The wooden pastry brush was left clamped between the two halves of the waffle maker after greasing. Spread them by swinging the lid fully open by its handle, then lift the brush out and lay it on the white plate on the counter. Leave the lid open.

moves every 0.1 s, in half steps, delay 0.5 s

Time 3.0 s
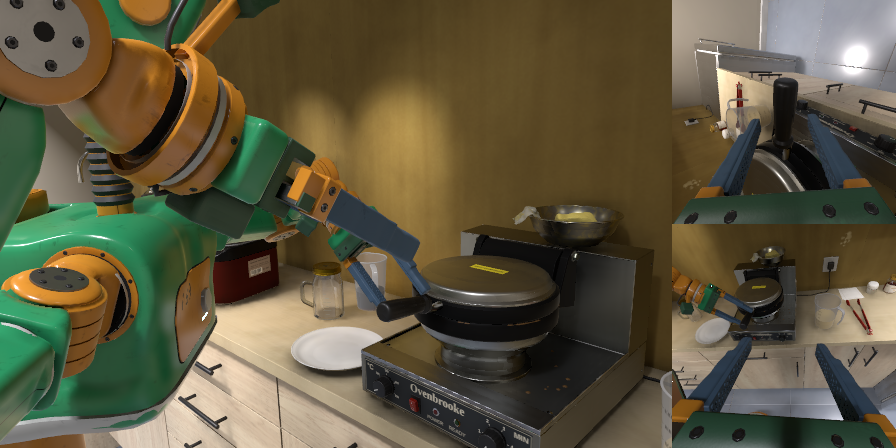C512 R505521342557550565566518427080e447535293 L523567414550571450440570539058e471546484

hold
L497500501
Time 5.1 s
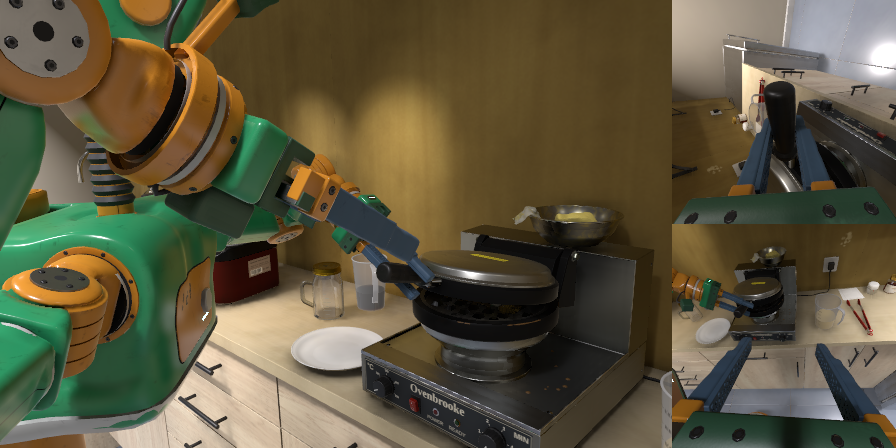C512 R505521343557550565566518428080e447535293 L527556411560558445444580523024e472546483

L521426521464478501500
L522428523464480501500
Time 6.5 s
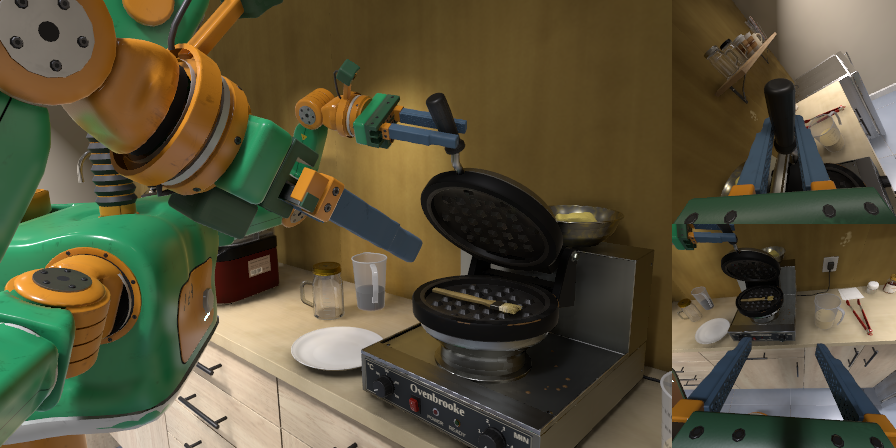C512 R505521342557550565566518427080e447535293 L545507428585517450449552431023e476537481

L551458558466476493500
L554464560467474492500
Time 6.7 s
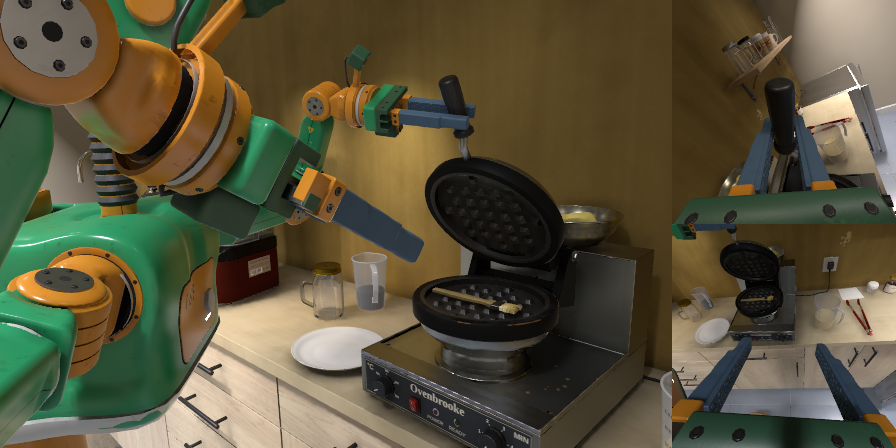C512 R506521343557550565566518427080e447535293 L549501432588513454453542422023e478536480

L557468563467472490500
L559474564470470489500
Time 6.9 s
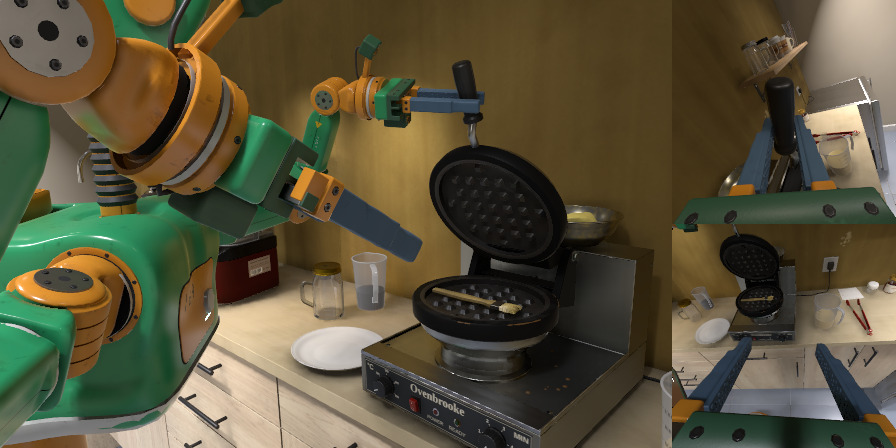C512 R505521342557550565566518427080e447535293 L555496436591508458458531415024e479535478

L563478565473470488500
L559486564477472488500
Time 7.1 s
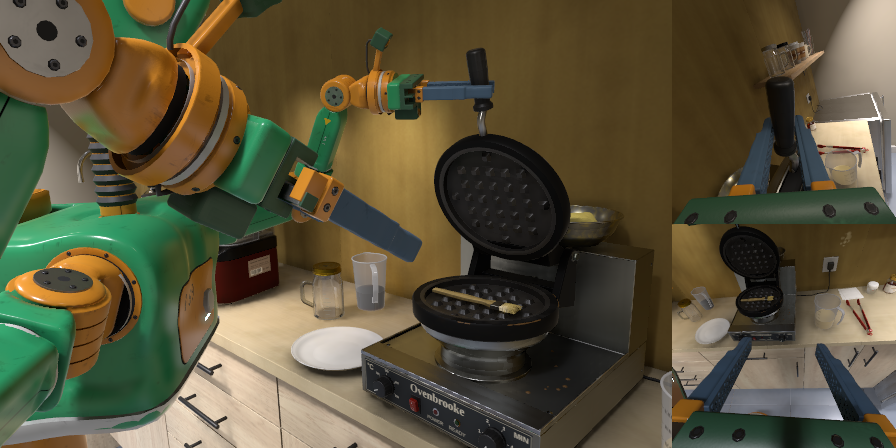C512 R505521342557550565566518427080e447535293 L560492442593502464465521409023e481534476

L552492556482474487500
L540498547485478489500
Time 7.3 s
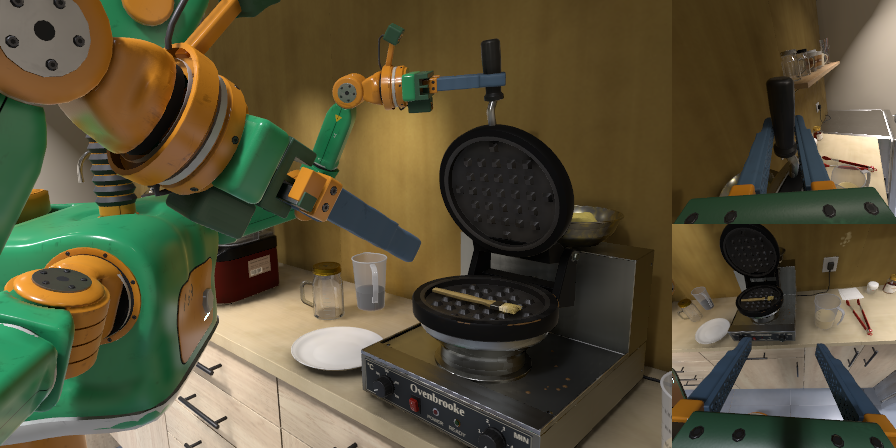C512 R505521342557550565566518427080e447535293 L567488447596496472472510404023e483533474

L531500538491482491500
L519502526495488496500
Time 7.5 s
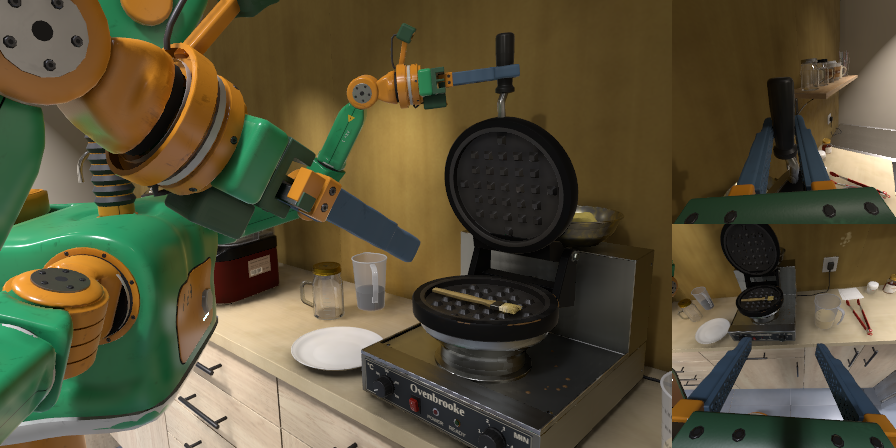C512 R505521342557550565566518427080e447535293 L573485453598490481481500402024e486533471

L507504514498492499500
hold
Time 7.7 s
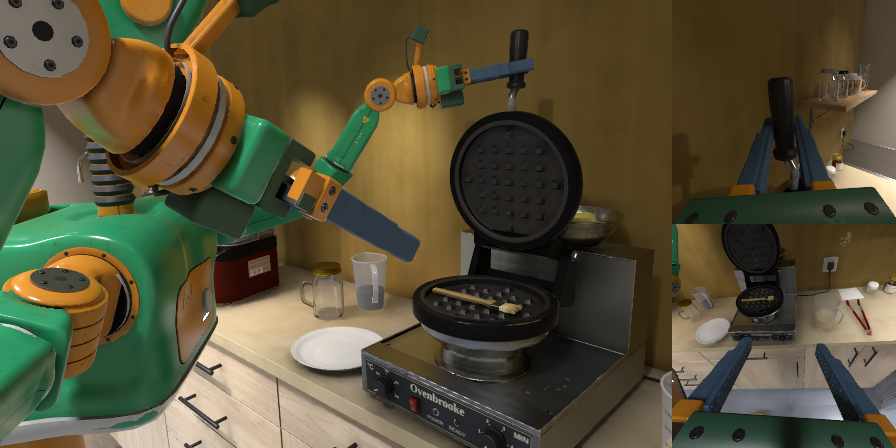C512 R505521342557550565566518427080e447535293 L580483460598484492490491401024e488532467

hold
L498504505499498502500
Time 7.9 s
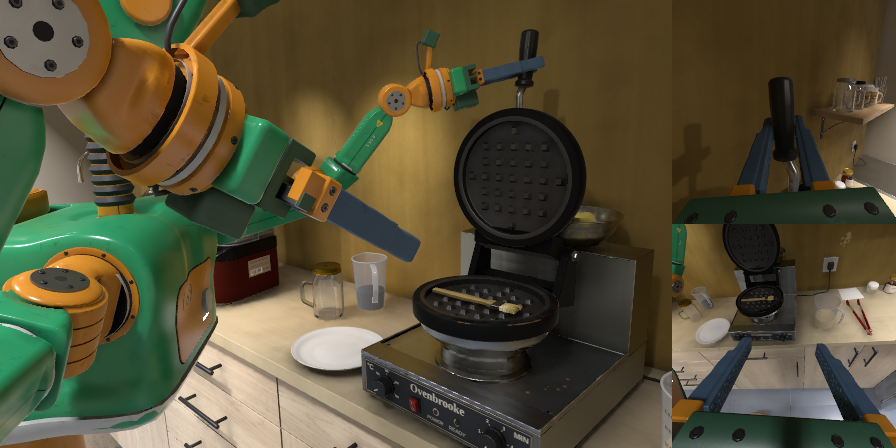C512 R505521342557550565566518427080e447535293 L585483464598479500497486401024e490531464

L501504507
L504504511499498502529
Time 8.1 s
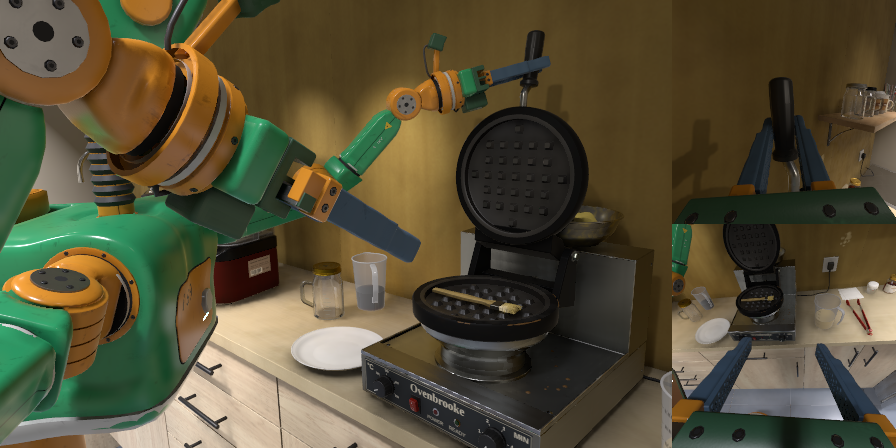C512 R505521342557550565566518427080e447535293 L588483467597477504500484401024e491530462

hold
hold
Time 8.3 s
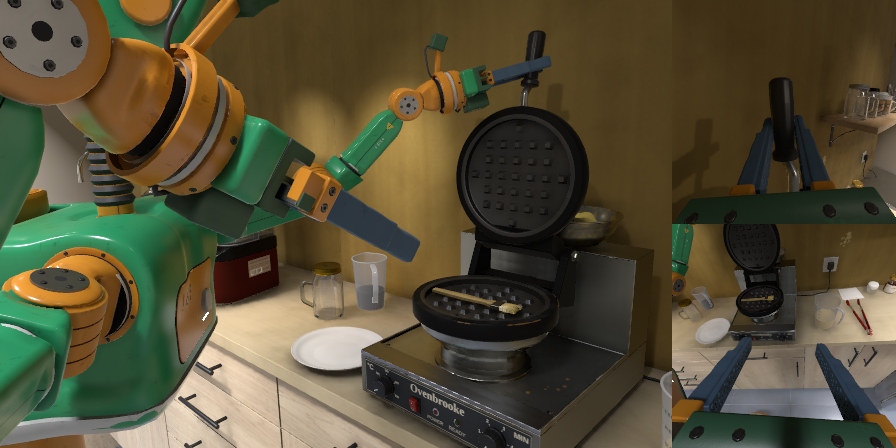C512 R505521342557550565566518427080e447535293 L588483467597476505501484401023e491530462

hold
L489500500
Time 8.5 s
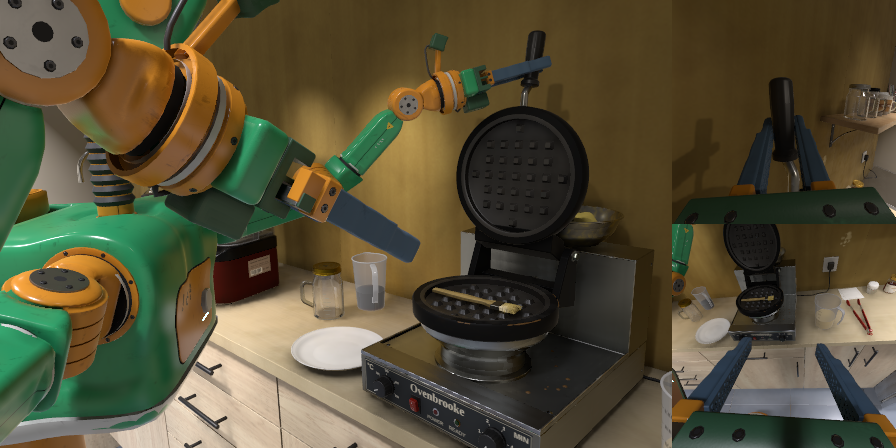C512 R505521342557550565566518428080e447535293 L588483467597477505501484401023e491530462

L460508497501502503500
L427516496504506506500
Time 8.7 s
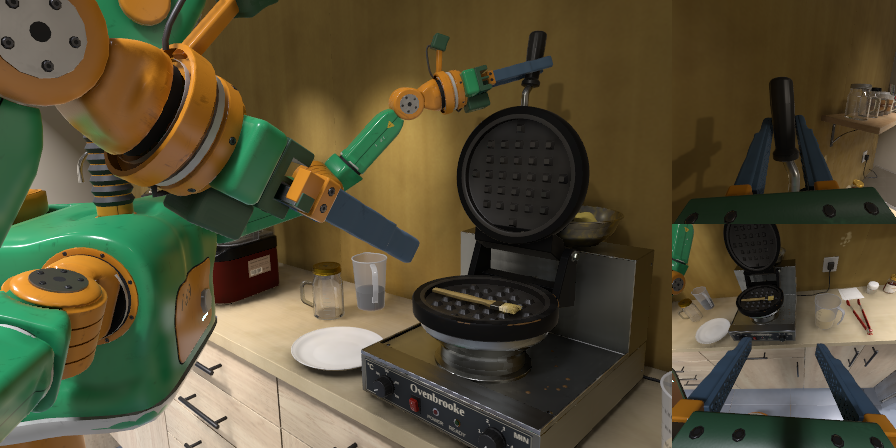C512 R505521342557550565566518428080e447535293 L589483468597477505502483401038e491529461

L403524496505508509500
L393532494506510511500
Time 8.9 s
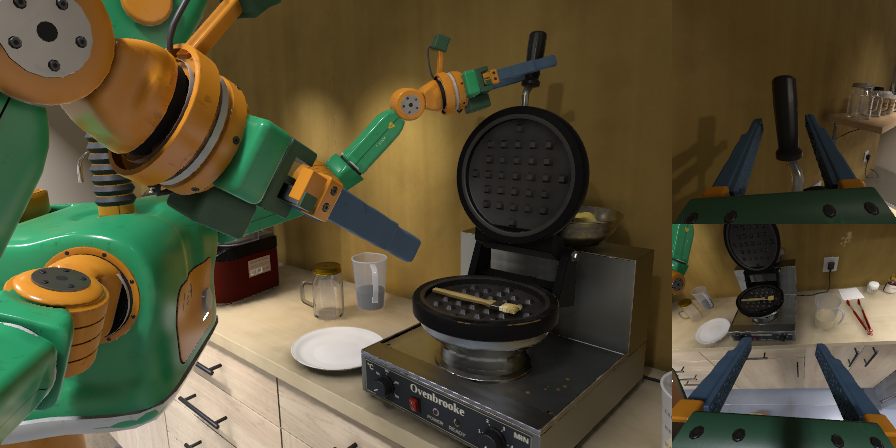C512 R505521343557550565566518428080e448535293 L589483468597477506502483401052e491529461

L399548485509514519500
L411562478513518525497
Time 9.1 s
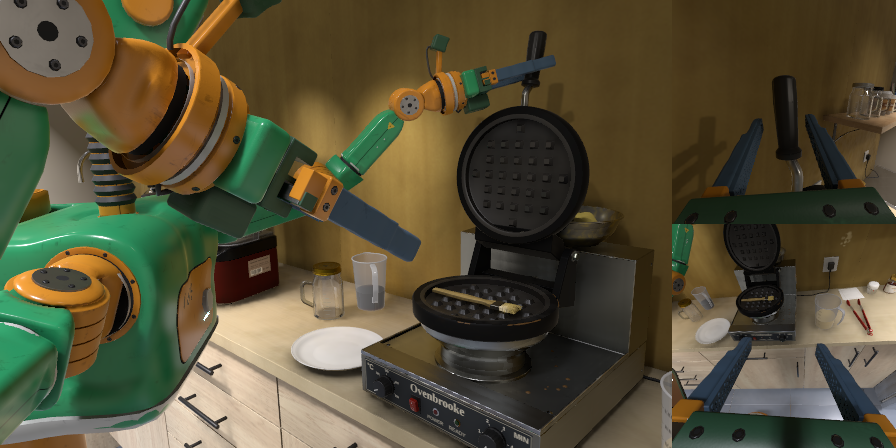C512 R505521343557550565566518428080e447535293 L588483468597478506502484401052e491529462

L430572471516522529500
L449576468515524531500
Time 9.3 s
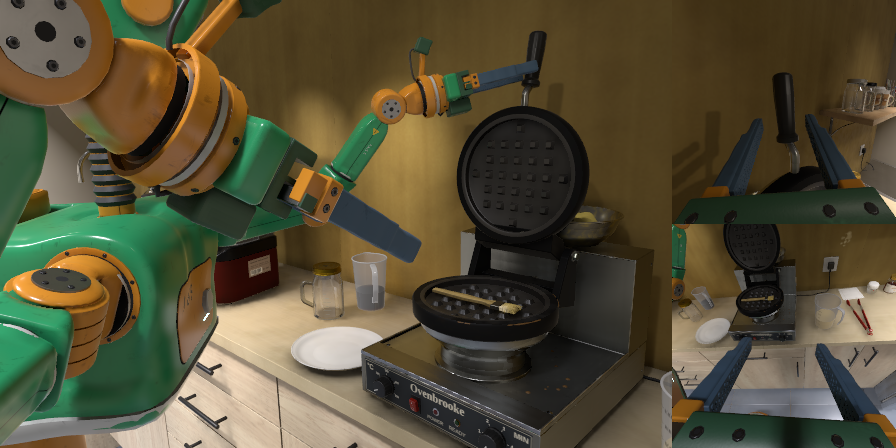C512 R505521342557550565566518428080e447535293 L579485467598480503500485401052e488535467

L464578468515526531500
L473580468517526532497
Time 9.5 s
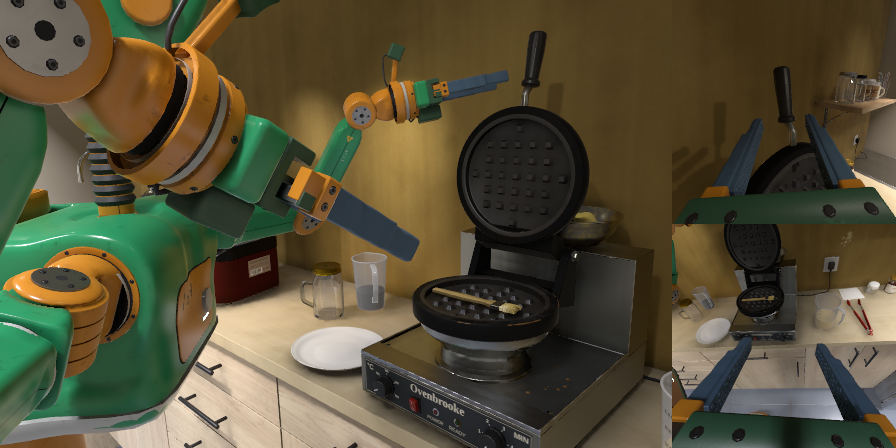C512 R505521343557550565567518428080e447535293 L567489466599484499497487401052e483540475

L477582468516524533500
L476580470514524533500
